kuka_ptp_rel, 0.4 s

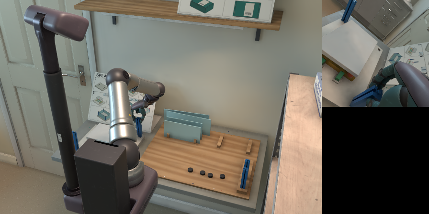R joints -29 65 -38 70 -101 -71 59, 617 196 138, 2 -1 -100, 0 100 -1, 17, tips 16 32 123, 23 64 125, 7 64 124, -10 42 56, -22 42 51. Torso joints 787. Base. Camera -816 -474 1202, 80 30 -53, 35 -94 -1

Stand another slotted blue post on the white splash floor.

PTP_REL {A1 0.39, A2 0.21, A3 0.24, A4 -0.29, A5 0.23, A6 -0.33, A7 -0.16}
GRIP(1.7)
